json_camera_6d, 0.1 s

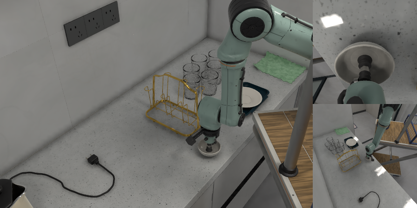R 196 174 1297, 5 79 62, -76 -37 54, 0. Camera 955, -5 -78 -62
{"arm": {"position": [0.196, 0.174, 1.297], "rotation": [-0.653, 0.493, -0.575, -0.756, -0.373, 0.538], "gripper": 0.000}}

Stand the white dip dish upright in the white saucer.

{"arm": {"position": [0.200, 0.150, 1.289], "rotation": [-0.654, 0.492, -0.575, -0.755, -0.374, 0.538], "gripper": 0.000}}
